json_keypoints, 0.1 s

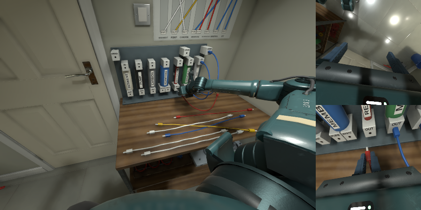R 520 -514 88, 73 -20 -66, -26 -96 0, 14. L 301 379 210, 0 -1 -100, 1 100 -1, 110. Base. Head -34 38. Camera 101 -48 459, 65 -44 -61, -56 -83 0
{"right": {"points": [432.3, -489.9, 167.1, 524.0, -497.4, 88.2, 515.1, -529.7, 88.0]}, "left": {"points": [300.6, 379.1, 329.8, 301.2, 443.5, 209.5, 300.3, 313.5, 210.1]}, "base": [0.0, 0.0, 0.000], "head": [-0.591, 0.662]}

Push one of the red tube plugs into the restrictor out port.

{"right": {"points": [451.9, -499.3, 163.9, 539.9, -520.4, 84.5, 533.0, -539.3, 84.4]}, "left": {"points": [300.7, 379.1, 329.7, 301.4, 443.5, 209.4, 300.4, 313.5, 210.0]}, "base": [-0.1, 0.1, 0.000]}
